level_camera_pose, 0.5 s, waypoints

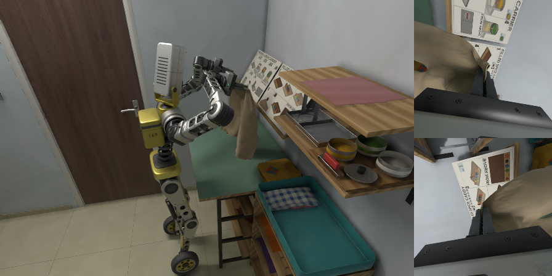R 174 441 1184, 91 34 25, -33 94 -9, 4. L 128 439 1457, 94 34 6, 34 -94 2, 3. Base. Camera 1826, -3 53 85, 100 5 0
R544610546591534525467594491004 L532610614594534506534406502003 B500500500

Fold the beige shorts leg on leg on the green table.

R544610546591534525467594491005 L532610614594534506534406502005
